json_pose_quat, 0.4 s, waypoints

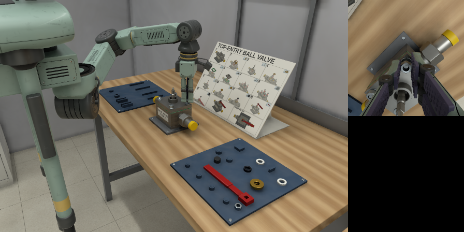R 625 -31 117, 0 0 -100, -69 -72 0, 16. Base. Camera 73 -834 534, 46 76 -46, 85 -52 0
{"arm": {"position": [0.625, -0.031, 0.117], "rotation": [0.000, -0.927, 0.375, -0.002], "gripper": 0.016}, "base": [0.000, 0.000, 0.000]}

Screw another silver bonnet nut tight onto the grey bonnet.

{"arm": {"position": [0.623, -0.032, 0.116], "rotation": [0.000, -0.656, 0.755, -0.002], "gripper": 0.014}}
